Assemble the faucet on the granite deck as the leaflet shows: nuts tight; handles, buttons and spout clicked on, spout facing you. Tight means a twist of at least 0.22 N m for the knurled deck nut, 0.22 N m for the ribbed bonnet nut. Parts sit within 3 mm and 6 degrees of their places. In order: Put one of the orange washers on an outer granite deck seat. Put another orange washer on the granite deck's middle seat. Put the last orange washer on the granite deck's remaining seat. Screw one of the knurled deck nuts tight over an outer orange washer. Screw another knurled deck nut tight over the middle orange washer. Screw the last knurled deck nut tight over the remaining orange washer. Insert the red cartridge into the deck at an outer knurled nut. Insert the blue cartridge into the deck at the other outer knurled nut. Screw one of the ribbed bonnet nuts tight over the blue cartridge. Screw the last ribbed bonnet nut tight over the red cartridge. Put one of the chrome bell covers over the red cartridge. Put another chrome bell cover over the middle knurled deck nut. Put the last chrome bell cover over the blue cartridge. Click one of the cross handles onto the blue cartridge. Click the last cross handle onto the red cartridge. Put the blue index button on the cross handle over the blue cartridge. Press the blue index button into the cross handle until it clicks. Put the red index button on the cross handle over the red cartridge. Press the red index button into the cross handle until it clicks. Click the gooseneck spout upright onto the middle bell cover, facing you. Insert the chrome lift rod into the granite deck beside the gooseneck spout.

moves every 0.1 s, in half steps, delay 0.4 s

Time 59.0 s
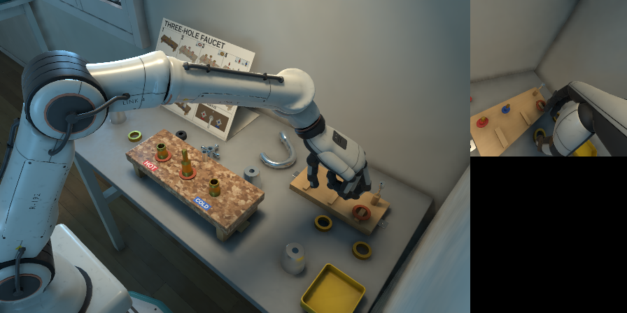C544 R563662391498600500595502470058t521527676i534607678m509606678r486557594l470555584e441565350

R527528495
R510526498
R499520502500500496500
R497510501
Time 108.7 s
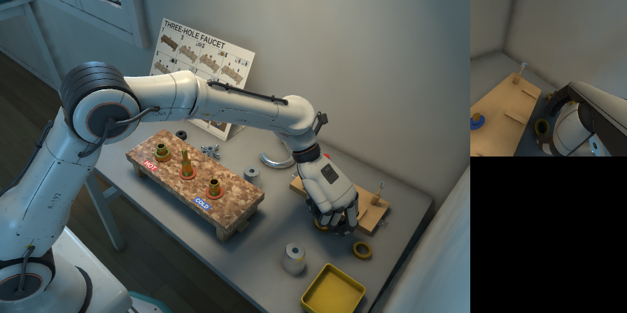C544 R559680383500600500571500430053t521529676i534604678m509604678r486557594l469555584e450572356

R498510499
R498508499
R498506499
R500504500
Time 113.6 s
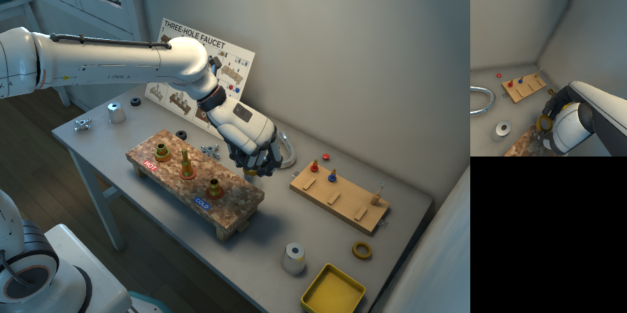C544 R507645397502600500595498469036t521538676i534596678m509595678r485561580l469559573e405552333

R405474527500482504500
R417482524500484504500
R435490519500486504500
R461510512500490504500
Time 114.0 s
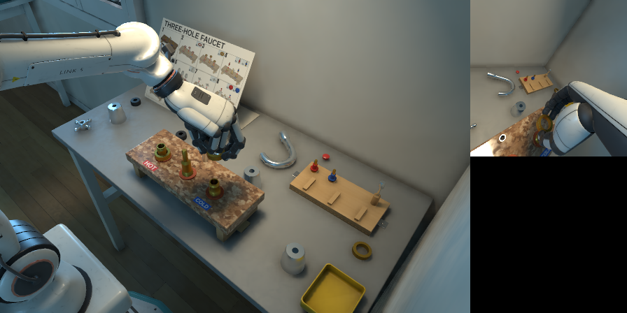C544 R485638403502600500599498483036t521538676i534596678m509595678r485561580l469559573e395552322

R484530506500492504500
R496552503
R500564500
R500556500502500501500
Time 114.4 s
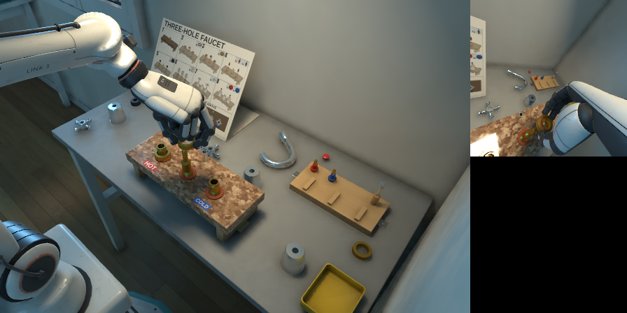C544 R469635408502600500600498495036t521538676i534596678m509595678r485561580l469559573e392553313

R501536498
R501516498
R501506498
hold
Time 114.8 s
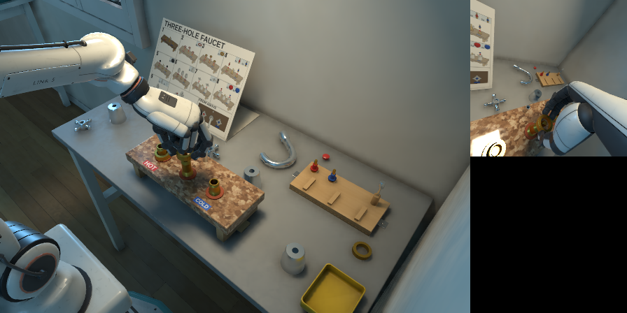C544 R467647408500600499600500497036t521538676i534596678m509595678r485561580l469559573e393553314

hold
hold
hold
R500500500
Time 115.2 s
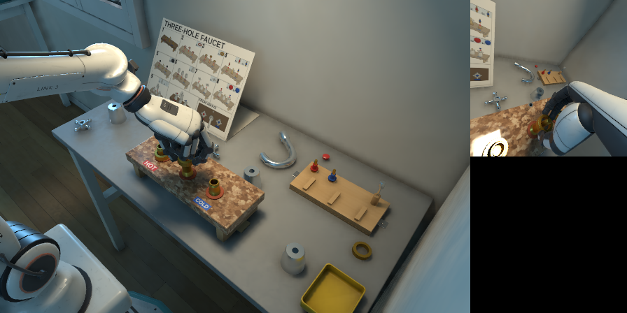C544 R467651408500600500600500497036t521538676i534596678m509595678r485561580l469559573e393552315

hold
R501500498
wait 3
R500500500
R499504502
R498508504
R499510502
R500510500
R501510498
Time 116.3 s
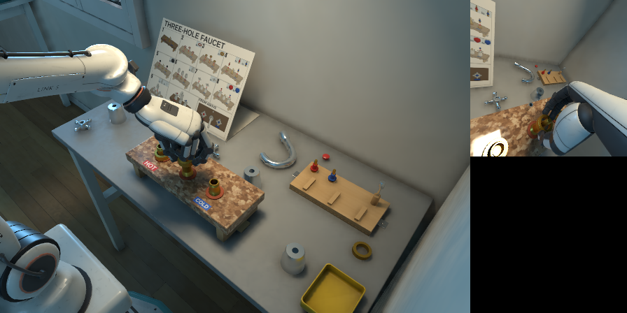C544 R467651408500600500600500497036t521538676i534596678m509595678r485561580l469559573e393552315

R501510498
R500510500
R500510500
R499510497t500511498i499494498
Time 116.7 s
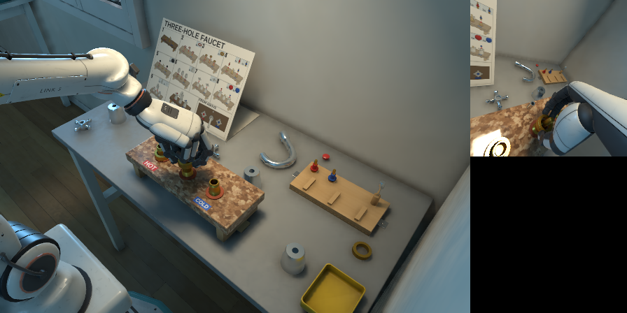C544 R467653409500600500600500497036t521538676i534596678m509595678r485561580l469559573e394552317

R499510497
R501510498
R500510500
R500510500
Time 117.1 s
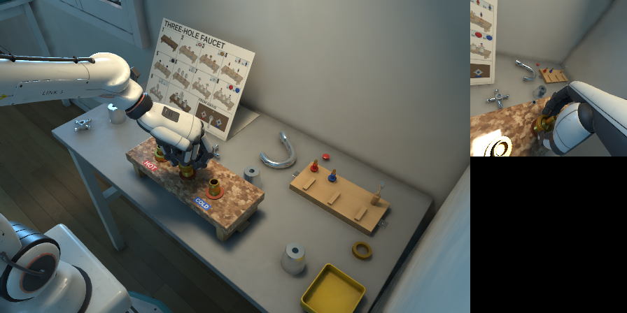C544 R467656409500600500600500497036t521538676i534596678m509595678r485561580l469559573e394552318

R501510498
R501508498
R501504498
R500504500
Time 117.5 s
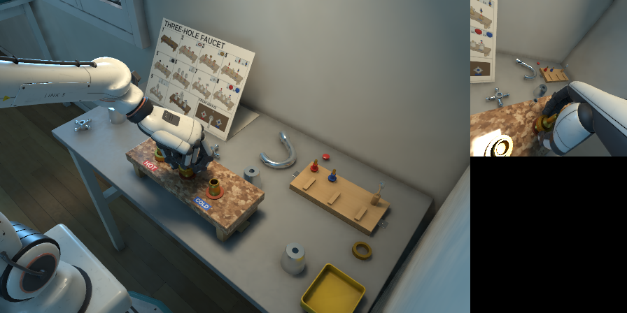C544 R467658409500600500600500497036t521537677i534595677m509594678r485561580l469559573e395552318

R500506500
R500506500
R501504498t501513498m500495499
hold
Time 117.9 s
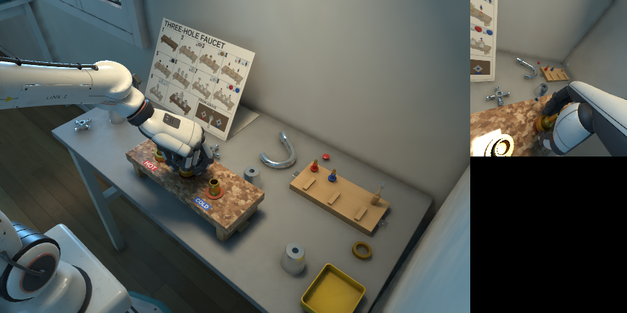C544 R467660409500600500600500497036t521537677i534595677m509594678r485561580l469559573e395552319

hold
hold
R501500498
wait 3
R501498498
hold
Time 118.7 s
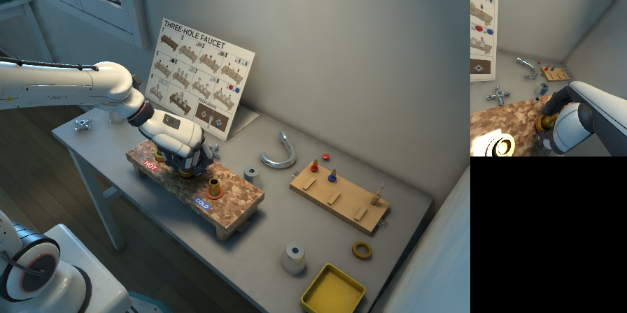C544 R467661409500600500600500497036t521537677i534595677m509594678r485561580l469559573e395552320

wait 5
Rr500501500
Rt502512497m500496498r501500499l499500500
Rt501505499i500498499m500498499r501500500
Rt500499500i500501500m500501500
Ri500501500
Rt500499500i500502500m500502500
Rt500498500i500502500m500502500
Rt500496500i500504500m500504500r499500500l501500500
Rt500494499i500506500m500507500r499499502l501500502
Rt500496499i500504500r500497509l502496505
Rt500499500m500503500r500498506l501497508
Rt500501500l501499504
R500504500i499500501r500498505l501500502
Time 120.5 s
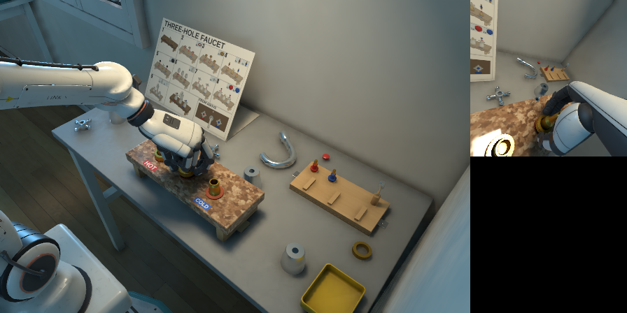C544 R467661409500600500600500497043t521533677i534599677m509597678r486561580l468559573e395552320

R501508498l501500502
R502508510r500498504
R502504528r500500503l500500503
R493500528
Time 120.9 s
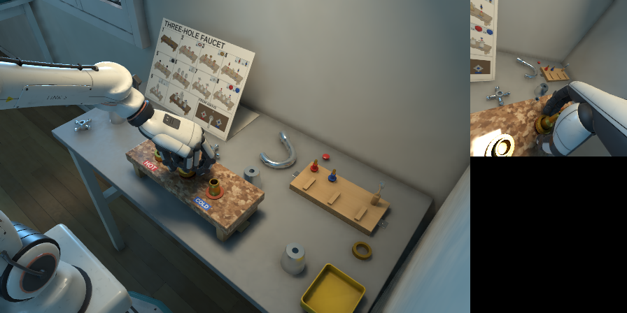C544 R467661409500600500600500497051t521530677i534603677m509603678r486559587l469556580e395552320

R483498512r500501502l500500502
R483498489l501500502
R490500471
R494500457m499496499
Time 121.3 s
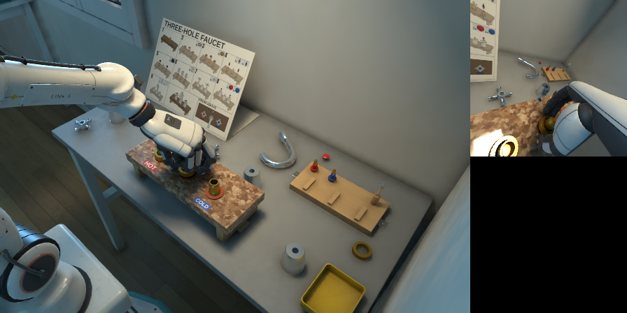C544 R467662412500600500600500497051t521530677i533603678m509603678r486556592l470556582e397551323

R497500456m499494499
R494500457i500496499
R492500456i499494499m500499500
R518500477i499493499m500501500
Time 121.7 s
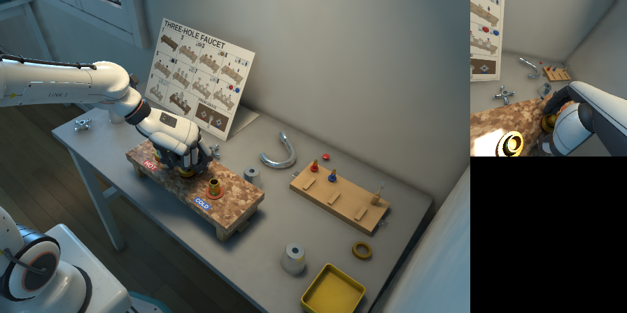C544 R465662411500600500600500497053t521530677i533603678m510607679r486557594l470556585e396552321

R553500506i499494499
R547500527i500499500
R515498538i500502500
R498498546
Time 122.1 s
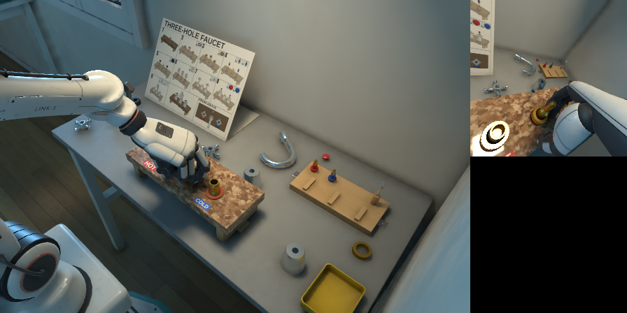C544 R464662402500600500600500497051t521530677i534605678m509601678r486557594l470556585e392553312

R505498549t505504500
R491498536t506507500
R463498516t506510499
R461498490t502505499
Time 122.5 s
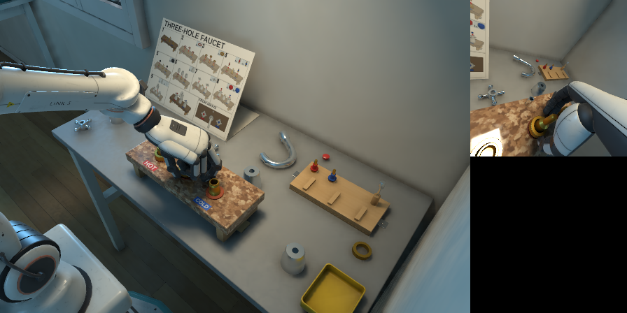C544 R470662406499600500600501497053t517527677i533601678m509602678r486557594l470556585e395552320

R478498472t499500500
R493500459
R497500456t498498500m500495499
R495500455t499499500i500497500m500496499
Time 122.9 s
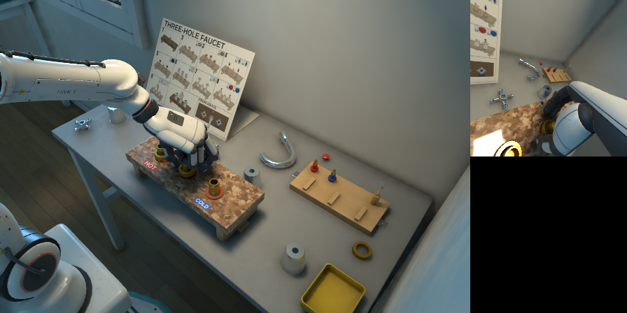C544 R467662413500600499600500497049t523531677i533602678m509602678r486557594l470556585e398551324

R493502459i499495500m500499500
R516502477i499494499m500501500
R551500505i499494499
R549500528i500499500
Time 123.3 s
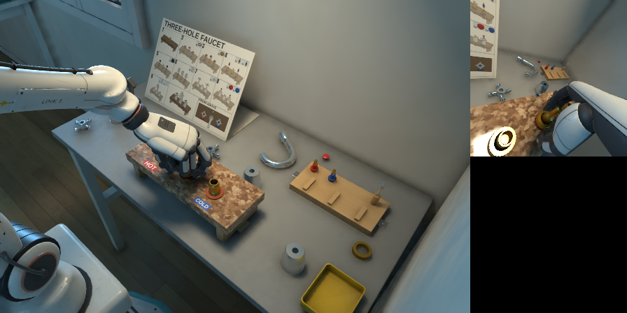C544 R464662406500600500600500497052t522531676i534607678m509603678r486557594l470556585e394552317

R514500540i500501500
R499498544t502501500
R504498546t506504500i500501500
R491498536t507507500
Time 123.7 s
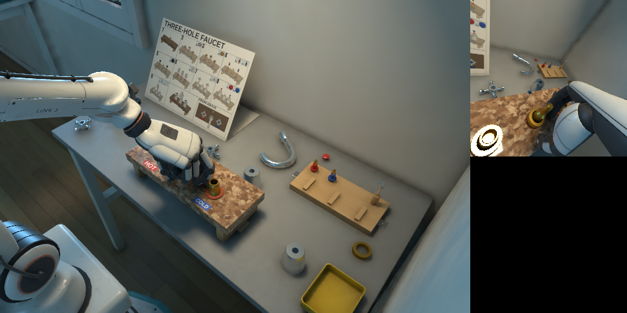C544 R469662402500600500600500497049t521531676i533601678m509602678r486557594l470556585e393552316

R464498518t506510499
R460498491
R478500472t499500500
R493502459
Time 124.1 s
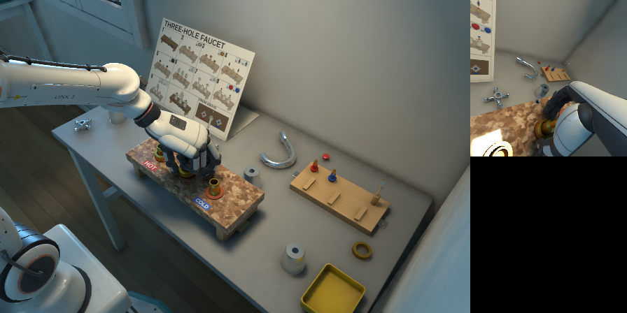C544 R470662411499600500600501497057t518523677i533602678m509603678r486557594l470556585e397551324

R497500456m500495499
R493500454t499499500i500497500m500496500
R492502456i500495499m500499500
R516502477i499494499
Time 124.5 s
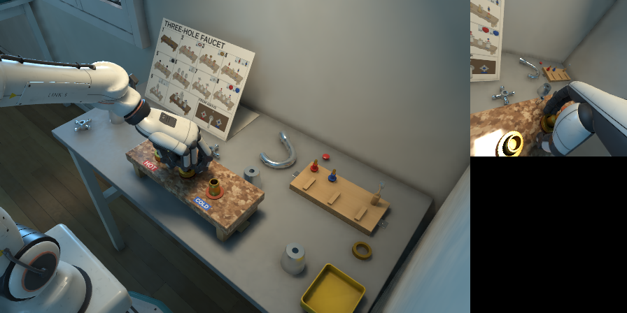C544 R465662411501600500600499497051t523532676i533602678m509607678r486557594l470556585e396552321

R551500505i499494499m500501500
R549500528i500499500
R515498538i500501500
R498498546
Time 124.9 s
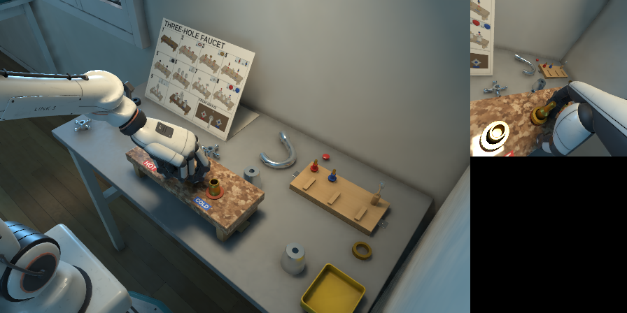C544 R464662402500600500600500497051t522531676i534605678m509601678r486557594l470556585e392553312

R505498549t505504500
R491498536t506507500
R463498516t506510499
R460498491t502505500
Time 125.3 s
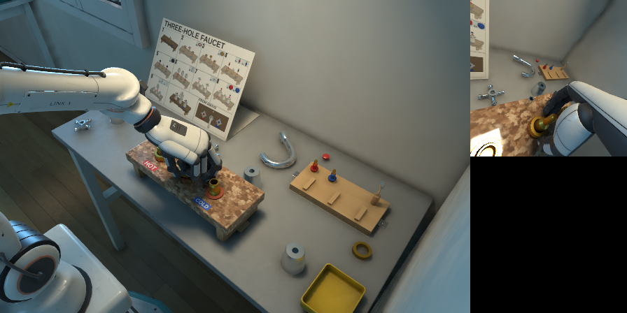C544 R471662405499600500600501497052t518528676i534601677m509602678r486557594l470556585e395552320

R480500472t499500500
R493502459t498498500
R495500455m500495499
R494500457i500497500m500497499
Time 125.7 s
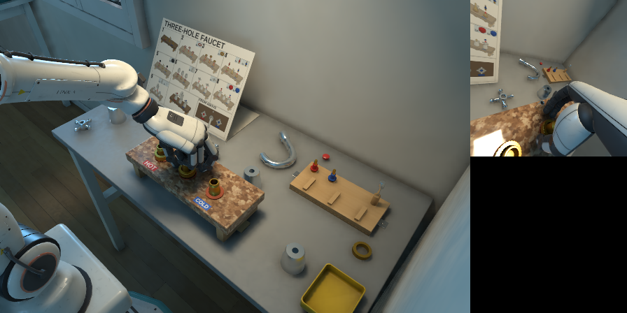C544 R467662413500600499600500497049t523531676i533602678m509602678r486557594l470556585e398551324

R493500459m500499500
R516500477i499493500m500501500
R552500503
R547502527i500499500
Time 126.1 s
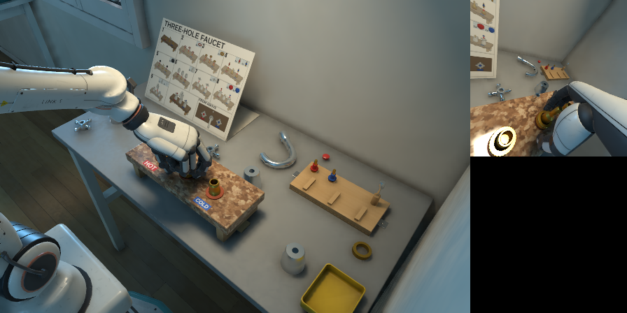C544 R464662406500600500600500497052t522531676i534607678m509603678r486557594l470556585e394552316

R514500540i500501500
R498498546i500502500
R505498549t505504500
R491498536t506507500
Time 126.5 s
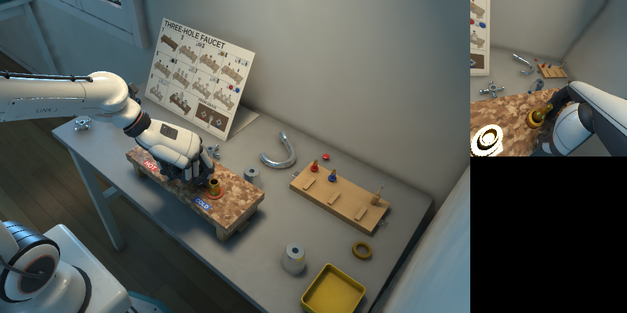C544 R469662402500600500600500497050t522530676i534601678m509602678r486557594l470556585e393552315

R463498516t505510500
R461498490t502505500
R481498471t499500500
R493500461t498498500m499497500
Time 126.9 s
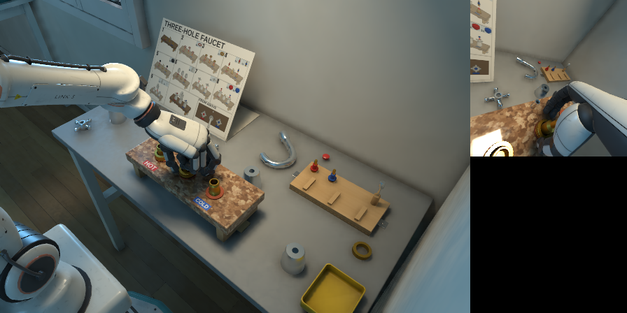C544 R470662411499600499600501497057t518524677i534602678m509603678r486557594l470556585e397551324

R497500456m499495499
R495500455m500496499
R492502456i499494499m500499500
R516502477m500501500
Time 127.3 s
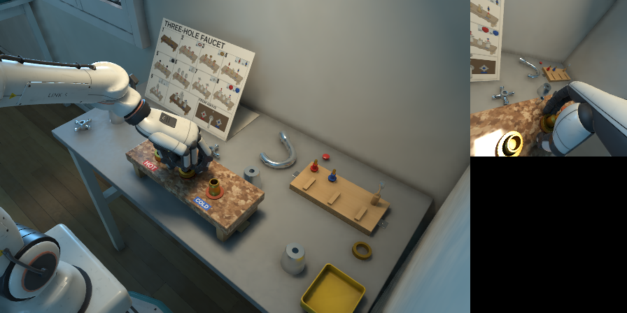C544 R465662411500600500600500497050t523533677i534603678m509606678r486557594l470556585e396552321

R551500505i499495499
R553500515i500499500
Ri500501500
R504496500
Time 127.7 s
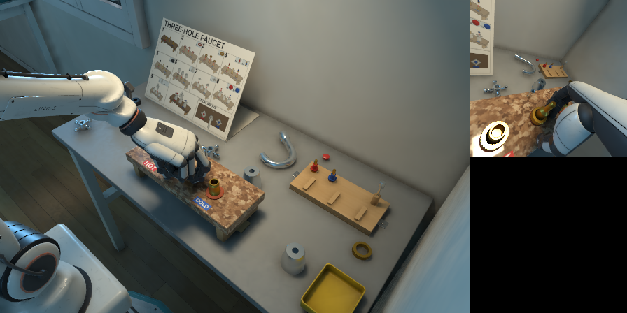C544 R464662402500600500600500497051t521531677i534605678m509601678r486557594l470556585e392553312

hold
hold
R496500513t502503499
R490500533
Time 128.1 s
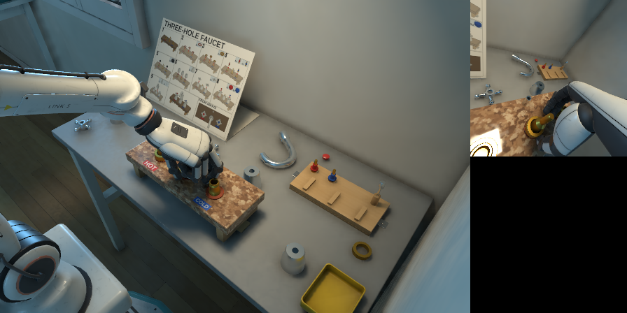C544 R472662403499600500600501497052t520529677i533601678m509603678r486557594l470556585e393552318

R495498547
R505498549t506505500
R491500536t507509500
R465498516t505511499
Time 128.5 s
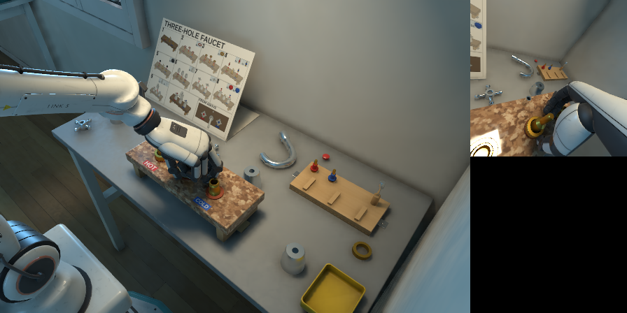C544 R471662404500600500600500497052t519529677i533602678m509603678r486557594l470556585e394552318

R461498492
R478500472t498499500
R493502459t497497501
R497500456m500495500
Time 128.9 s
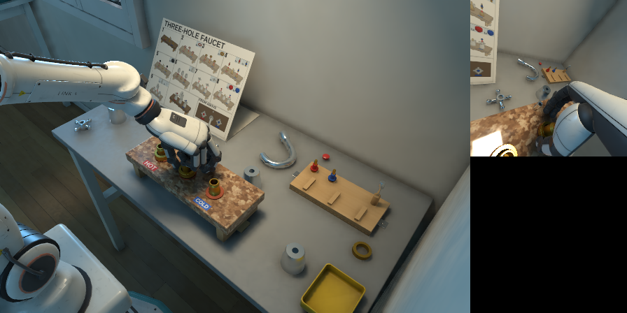C544 R470662413500600499600500497052t522529677i533602678m509603678r486557594l470556585e398551325

R495500455m500496500
R492502456m500499500
R516502477i499494500m500501500
R551500505i500495500
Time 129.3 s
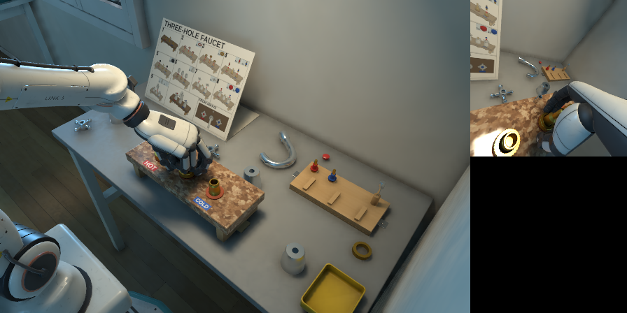C544 R465662409500600500600500497051t522532676i534605678m509605678r486557594l470556585e395552319

R549500528i500499500
R516500541i500501500
R498498546
R503498548t506503500i500501500
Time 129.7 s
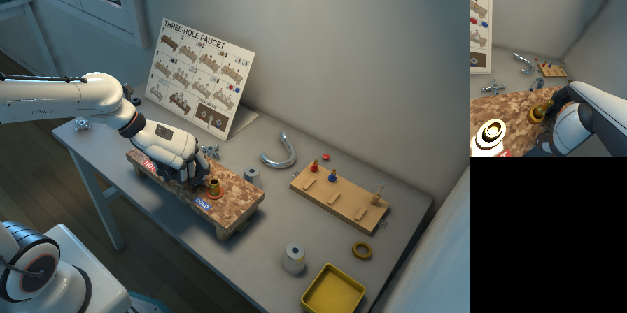C544 R465662401500600501600500497050t521531677i533602678m509602678r486557594l470556585e392553313

R492498534t507507499
R465498516t506509499
R460498491t502505499
R478500472t499500500
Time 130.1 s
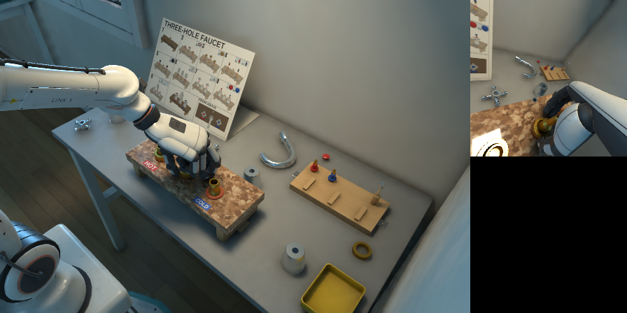C544 R470662408499600500600501497056t516525677i533601678m509603678r486557594l470556585e396552322

R493502459t498499500m500497499
R497500456m500495499
R494500457m500496499
R492500456i499495500m500499500
